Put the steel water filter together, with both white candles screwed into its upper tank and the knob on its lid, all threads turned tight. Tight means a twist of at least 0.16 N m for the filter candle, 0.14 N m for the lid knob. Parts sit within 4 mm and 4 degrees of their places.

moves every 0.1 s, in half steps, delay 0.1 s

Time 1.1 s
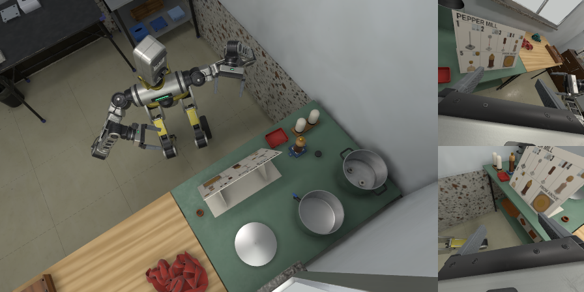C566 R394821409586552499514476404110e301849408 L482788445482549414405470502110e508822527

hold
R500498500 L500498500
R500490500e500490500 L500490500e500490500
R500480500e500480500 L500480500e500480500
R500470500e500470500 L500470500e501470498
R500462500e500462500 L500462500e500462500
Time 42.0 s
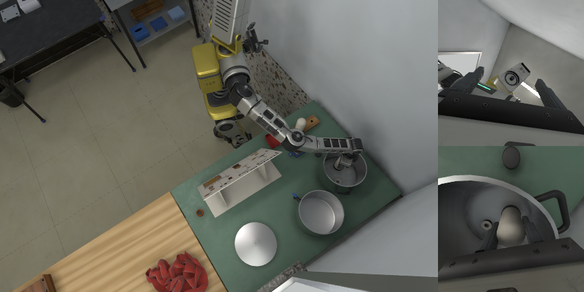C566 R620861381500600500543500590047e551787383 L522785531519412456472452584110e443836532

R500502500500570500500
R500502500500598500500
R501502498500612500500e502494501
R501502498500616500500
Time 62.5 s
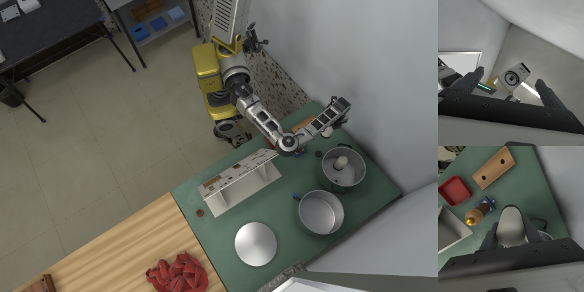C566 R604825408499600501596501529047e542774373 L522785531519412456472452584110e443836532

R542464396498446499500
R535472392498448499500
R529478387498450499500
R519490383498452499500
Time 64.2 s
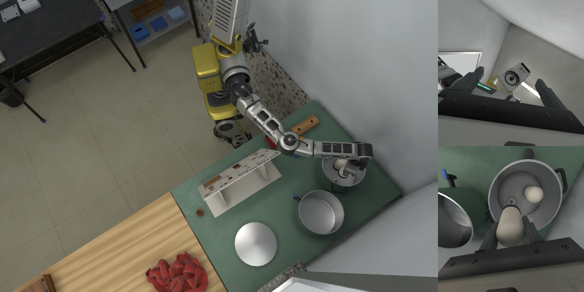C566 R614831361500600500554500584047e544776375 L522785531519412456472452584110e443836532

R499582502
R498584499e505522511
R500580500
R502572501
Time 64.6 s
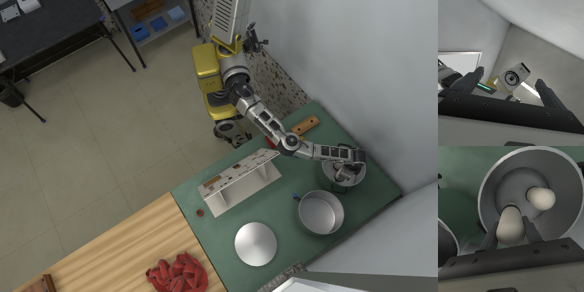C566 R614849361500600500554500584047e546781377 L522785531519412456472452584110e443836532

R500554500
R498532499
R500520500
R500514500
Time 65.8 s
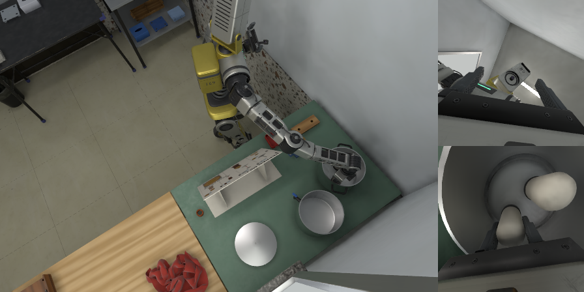C566 R614861361500600500589500545047e548786380 L521785531519412456472452584110e443836532

R500502500500614500500
R500502500498614499500
R500502500498614499500
R500502500498614499500
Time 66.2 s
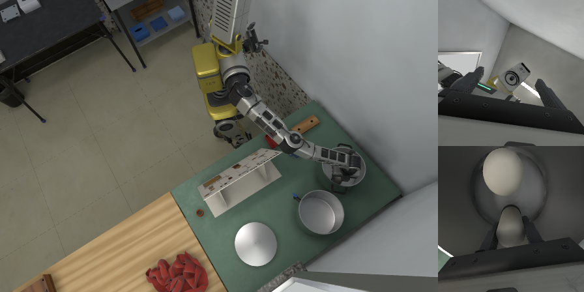C566 R614861361500600500593500463047e548786380 L522785531519412456472452584110e443836532

R500502500498614499500
R500502500498614499500
R500502500498614499500
R500502500500614500500
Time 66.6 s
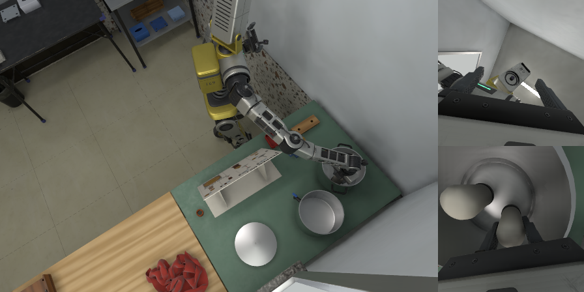C566 R614861361500600500535500406047e548786380 L522785531519412456472452584110e443836532

R500502500500614500500
R500502500500614500500
R500502500500614500500
R500502500500614500500
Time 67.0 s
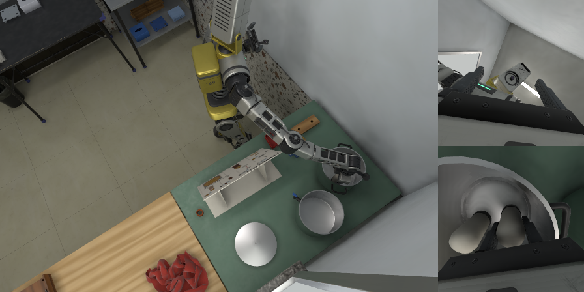C566 R615861361500600500453500412047e548786380 L521785531519412456472452584110e443836532

R500502500500614500500
R500502500500616500500
R500502500500616500500
R500502500500614500500
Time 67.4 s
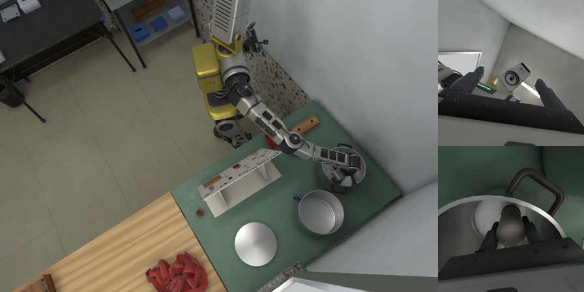C566 R615861361500600500403500477047e548786380 L521785531519412456472452584110e443836532

R500502500500614500500e503494499
R500502500500614500500
R500502500500614500500
R500502500500614500500
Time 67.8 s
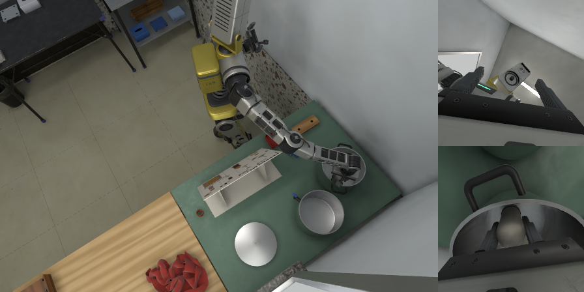C566 R614861361500600500418500557047e548786380 L522785531519412456472452584110e443836532

R500502500500614500500
R500502500500606500500
R500502500500568500500
R500502500500526500500
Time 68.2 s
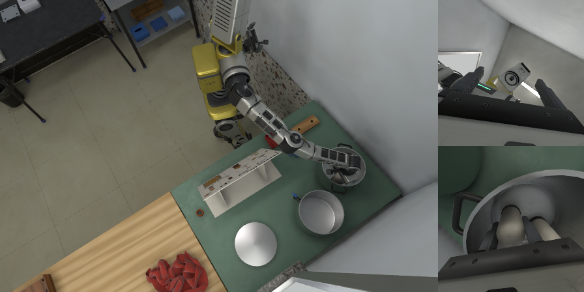C566 R614861361500600500474500596047e548786380 L521785531519412456472452584110e443836532

hold
hold
R500500500
hold
hold
hold
R500498500
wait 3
R500498500500500500515
R500500500
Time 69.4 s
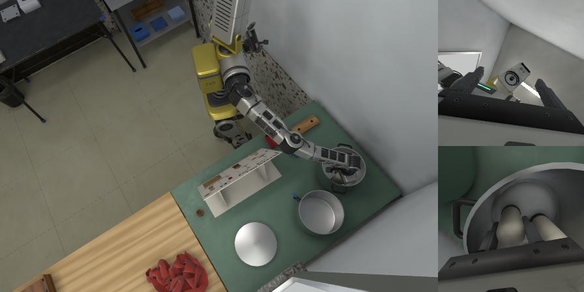C566 R614861361500600500476500597047e548786380 L522785531519412456472452584110e443836532

hold
R500502500500468500500
R500502500500420500500
R500502500500390500500
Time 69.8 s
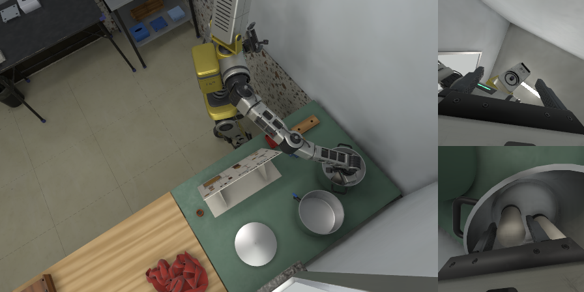C566 R614862361500600500460500592062e548786380 L522785531519412456472452584110e443836532

R500502500500380500500
R500502500500378500500
R500500500500378500500
R500500500500378500500
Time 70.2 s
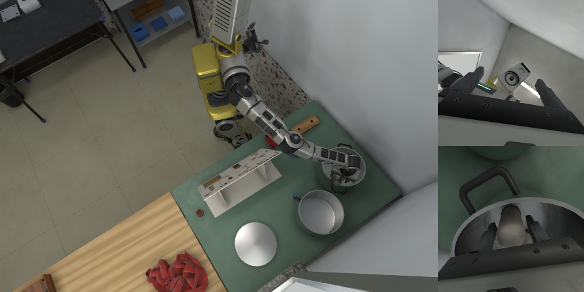C566 R614862361500600500404500527062e548786380 L522785531519412456472452584110e443836532

R500500500500378500500
R500500500500380500500
R500498500500380500500
R500498500500378500500
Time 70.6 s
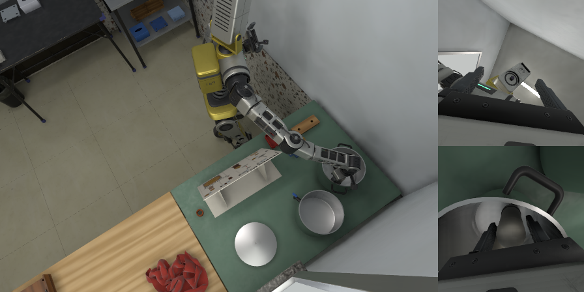C566 R614862361500600500418500442062e548786380 L522785531519412456472452584110e443836532

R500500500500378500500
R500500500500378500500
R500500500500378500500
R500500500500378500500
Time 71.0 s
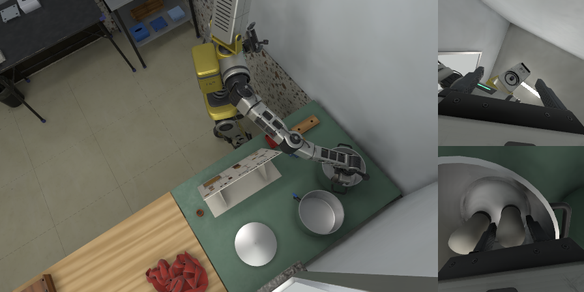C566 R614862361500600500495500400062e548787380 L522785531519412456472452584110e443836532

R500500500500378500500
R500498500500380500500
R500498500500380500500
R500500500500378500500
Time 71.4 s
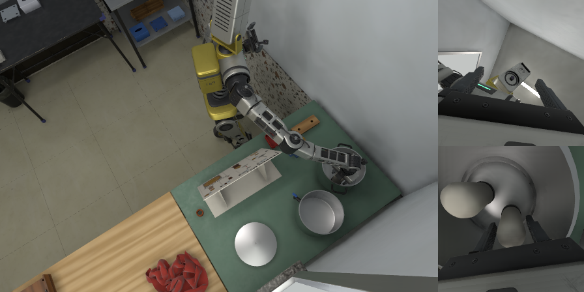C566 R614861361500600500574500433062e548786380 L522785531519412456472452584110e443836532

R500500500500378500500
R500500500500378500500
R500500500500378500500
R500500500500378500500
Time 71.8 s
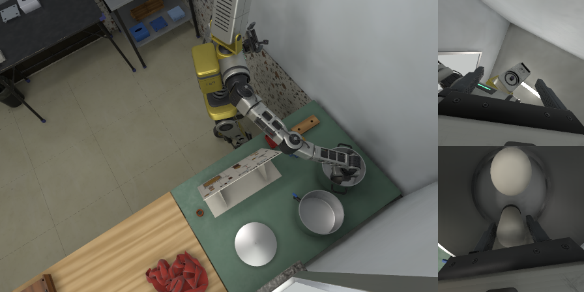C566 R614861361500600500599500517062e547787380 L522785531519412456472452584110e443836532

R500500500500380500475
R500500500500410500500
R500500500500458500500
hold
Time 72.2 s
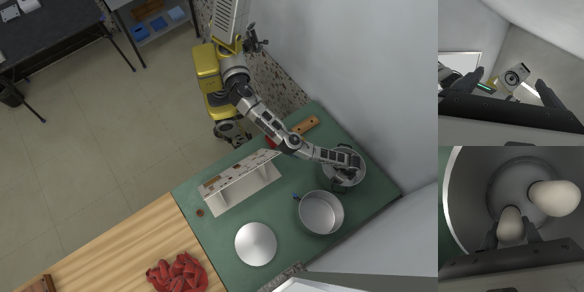C566 R614861361501600500562500578047e547787380 L522785531519412456472452584110e443836532

hold
R500500500500512500500
R500502500500532500500
R500502500500562500500
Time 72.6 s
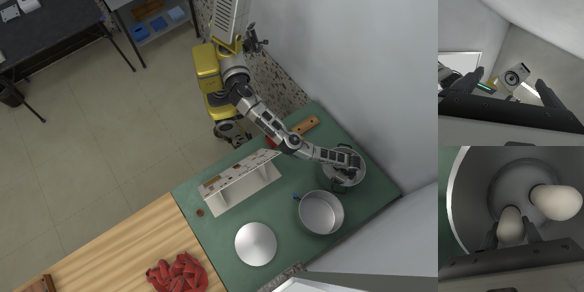C566 R614861361500600500566500575047e547787380 L522785531519412456472452584110e443836532

R500502500500592500500
R500502500500610500500
R500502500500616500500
R500502500500618500500
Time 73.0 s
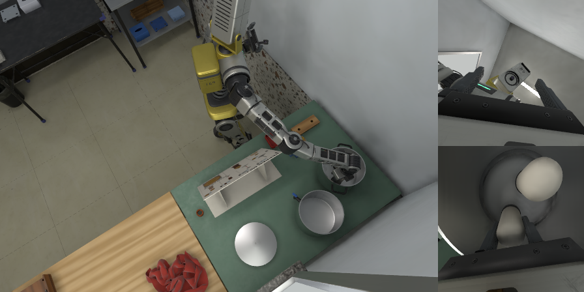C566 R614861361500600500599500516047e548787380 L522785531519412456472452584110e443836532

R500502500500618500500
R500502500500618500500e502494501
R500502500501618498500
R500502500501618498500
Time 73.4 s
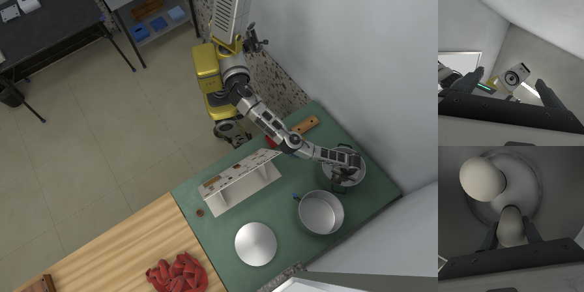C566 R615861361500600500576500435047e548786380 L521785531519412456472452584110e443836532

R500502500501618498500
R500502500501618498500
R500502500501618498500
R500502500501616498500
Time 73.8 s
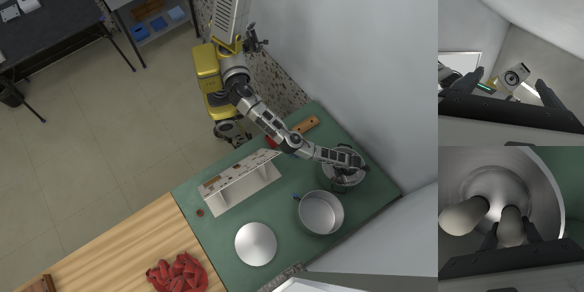C566 R615861361499600500499500400047e548786380 L522785531519412456472452584110e443836532

R500502500498616499500
R500502500498618499500
R500502500498618499500
R500502500498618499500
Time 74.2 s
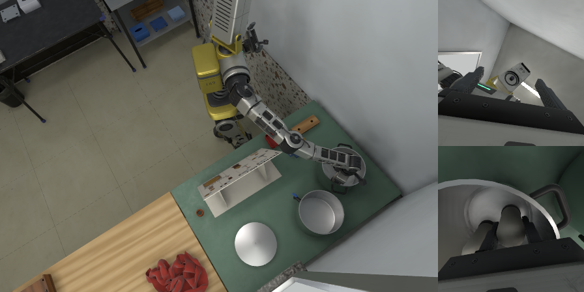C566 R614862361500600500424500436047e548786380 L522785531519412456472452584110e443836532

R500502500498618499500
R500502500498618499500
R500502500498618499500
R500502500498616499500
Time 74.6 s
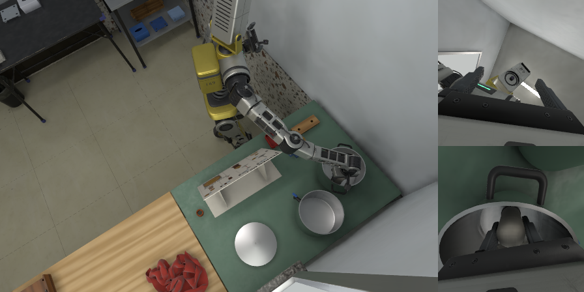C566 R614862361500600501401500517047e548787380 L522785531519412456472452584110e443836532

R500502500498616499500
R500502500499618502500
R500502500499618502500
R500502500499588502500
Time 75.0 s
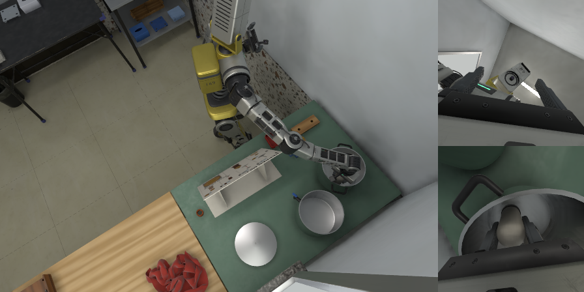C566 R614862361500600500449500586047e548787380 L521785531519412456472452584110e443836532

R500502500499540502500
R500502500499510502500
hold
R500502500499500502515
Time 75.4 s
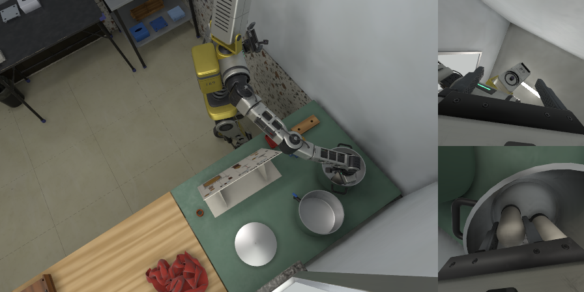C566 R614862361500600500476500597047e548787380 L521785531519412456472452584110e443836532

hold
hold
R500498500500468500500
R500498500500420500500
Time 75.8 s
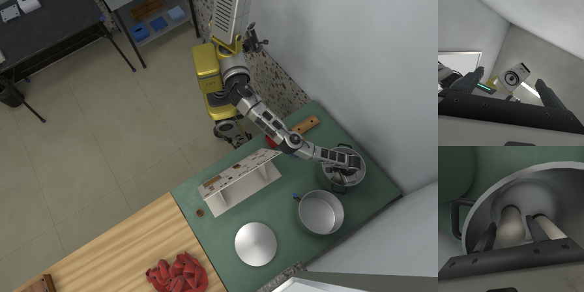C566 R614862361500600500473500596062e548787380 L522785531519412456472452584110e443836532

R500500500500390500500
R500500500500380500500
R500500500500378500500
R500500500500378500500
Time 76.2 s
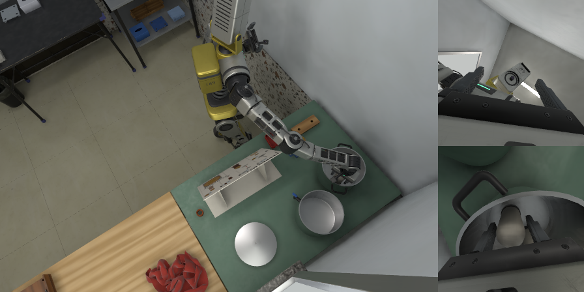C566 R614862361500600500412500548062e548787380 L522785531519412456472452584110e443836532

R500500500500378500500e502494501
R500500500500378500500
R501500498500380500500
R500502500500380500500
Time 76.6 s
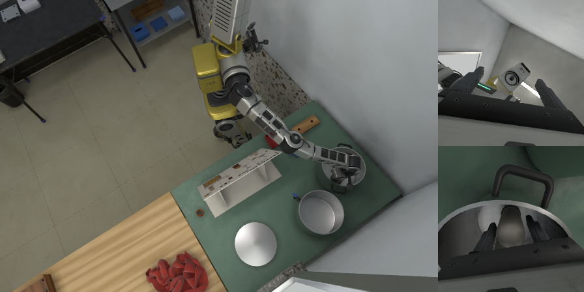C566 R614862361500600500408500461062e548786381 L522785531519412456472452584110e443836532

R500500500500378500500
R500500500500378500500
R500500500500378500500
R500500500500378500500
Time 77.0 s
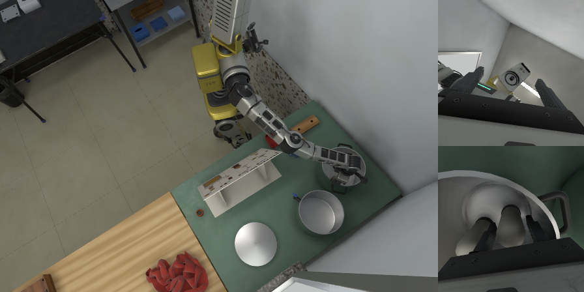C566 R614862361500600500472500404062e548786381 L522785531519412456472452584110e443836532

R500500500500380500500
R500500500500380500500
R500500500500378500500
R501500498500378500500
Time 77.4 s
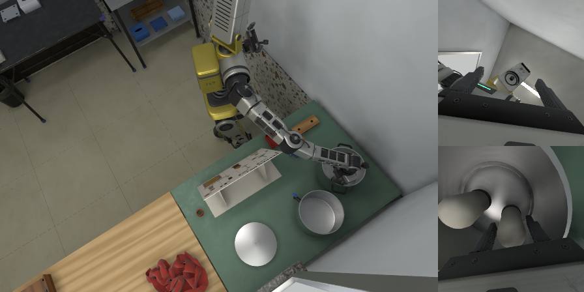C566 R614862361500600500558500418062e548787380 L522785531519412456472452584110e443836532

R500500500500378500500
R500500500500380500500
R500500500500380500500
R500500500500378500500
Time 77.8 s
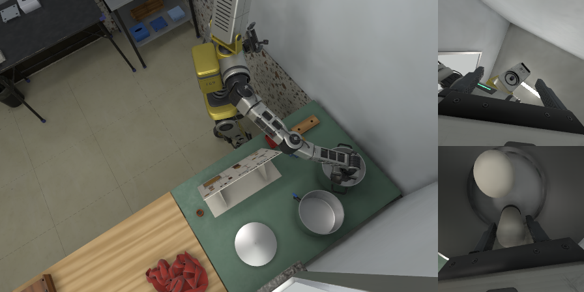C566 R615862361500600500600499493062e548787380 L522785531519412456472452584110e443836532

R500500500499378502500
R500500500499380502475
R501500503500410500500
R500500500500458500500
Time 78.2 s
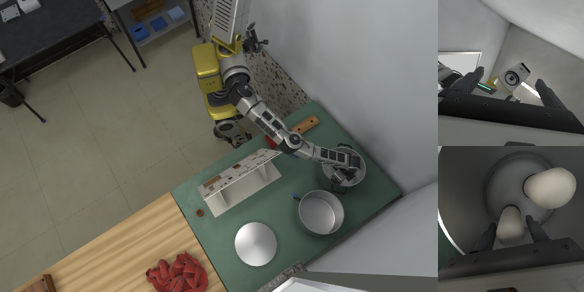C566 R615862361500600500569500572047e548787380 L522785531519412456472452584110e443836532

hold
hold
R500502500500512500500
R500502500500530500500
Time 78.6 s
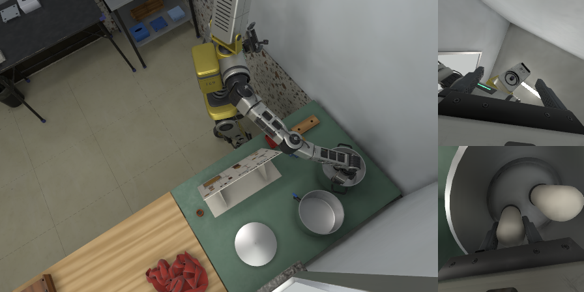C566 R615862361500600500562500578047e548787380 L522785531519412456472452584110e443836532

R500502500500562500500
R500502500500594500500
R500502500500612500500
R500502500501616498500
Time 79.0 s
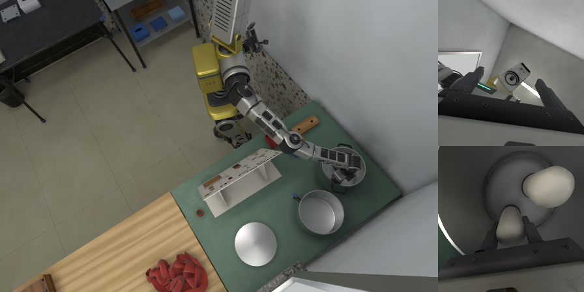C566 R615862361500600500593500536047e548787381 L521785531519412456472452584110e443836532

R500502500501616498500
R500502500501618498500
R500502500501618498500
R500502500501618498500
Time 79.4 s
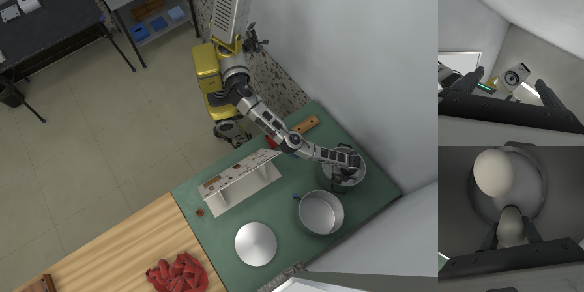C566 R614862361500600500588500452047e548787381 L522785531519412456472452584110e443836532

R500502500501618498500e498494496
R500502500498618499500
R500502500498618499500
R500502500498616499500
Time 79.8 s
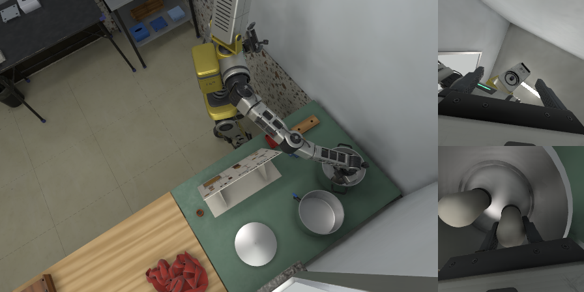C566 R614862361499600500520500402047e548786381 L522785531519412456472452584110e443836532

R500502500498616499500
R500502500498618499500
R500502500498618499500
R500502500498618499500
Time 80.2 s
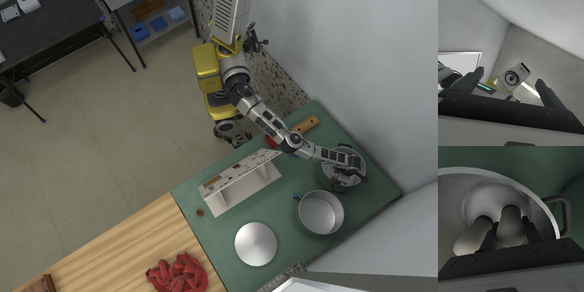C566 R615862361500600501439500421047e548787381 L522785531519412456472452584110e443836532

R500502500498618499500
R500502500498616499500
R500502500498616499500
R500502500499618502500
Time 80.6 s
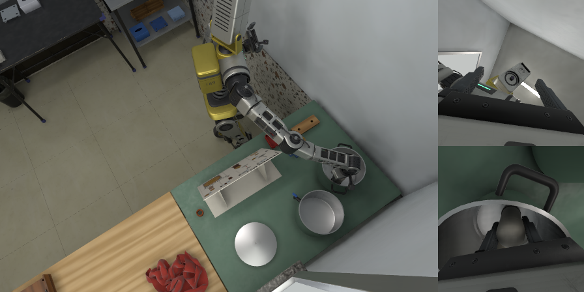C566 R615862361500600501400500495047e548787380 L522785531519412456472452584110e443836532

R500502500499618502500
R500502500499618502500
R500502500499618502500
R500502500500616500500
